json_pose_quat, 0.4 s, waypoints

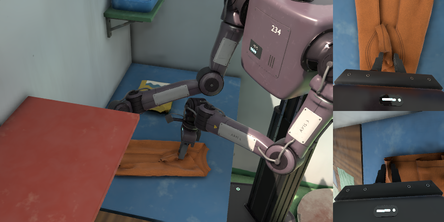R 627 -171 30, 48 38 -79, -33 -75 -57, 13. L 333 -104 32, 26 6 -96, -42 -89 -17, 27. Base. Camera 774 693 987, -33 -70 -64, -91 41 2
{"right": {"position": [0.627, -0.171, 0.030], "rotation": [0.260, -0.916, 0.235, -0.195], "gripper": 0.013}, "left": {"position": [0.333, -0.104, 0.032], "rotation": [0.058, -0.965, 0.227, -0.121], "gripper": 0.027}, "base": [0.000, 0.000, 0.000]}

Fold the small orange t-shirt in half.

{"right": {"position": [0.626, -0.173, 0.032], "rotation": [0.261, -0.916, 0.235, -0.195], "gripper": 0.022}, "left": {"position": [0.332, -0.106, 0.032], "rotation": [0.059, -0.964, 0.227, -0.122], "gripper": 0.030}}
